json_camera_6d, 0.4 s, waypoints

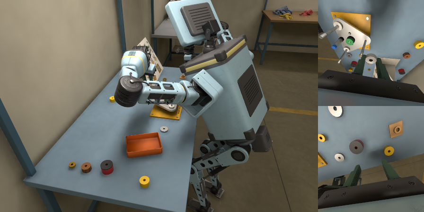R 216 -258 1540, 10 84 53, 30 -53 79, 62. L -62 -145 1241, 15 57 81, -93 -20 31, 31. Base. Camera 774, -1 -83 -56
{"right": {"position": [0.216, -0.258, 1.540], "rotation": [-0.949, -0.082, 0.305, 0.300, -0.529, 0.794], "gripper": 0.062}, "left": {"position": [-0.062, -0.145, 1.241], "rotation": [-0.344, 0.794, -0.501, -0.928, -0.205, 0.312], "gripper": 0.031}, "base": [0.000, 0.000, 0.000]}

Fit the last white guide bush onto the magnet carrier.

{"right": {"position": [0.248, -0.260, 1.618], "rotation": [-0.956, -0.139, 0.259, 0.292, -0.532, 0.795], "gripper": 0.062}, "left": {"position": [-0.022, -0.146, 1.257], "rotation": [-0.344, 0.796, -0.498, -0.927, -0.201, 0.317], "gripper": 0.020}, "base": [0.000, 0.000, 0.000]}
